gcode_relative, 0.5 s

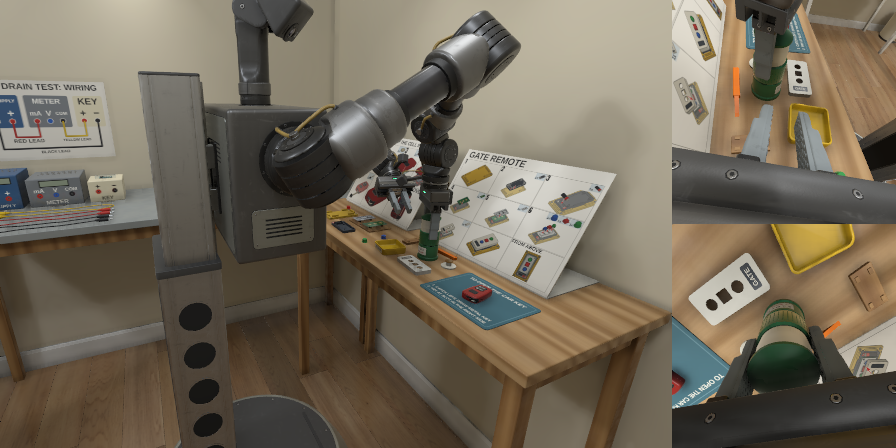R 486 -65 76, -1 0 -100, 41 91 0, 51. L 487 61 103, -21 -84 -50, -97 25 0, 24. Base. Camera -163 -807 412, 42 85 -32, 90 -44 2

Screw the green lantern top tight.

T1 G91 G1 X-0.1 Y0.1 Z-10.2 A0.1 B-0.3 C-28.0 S41.6
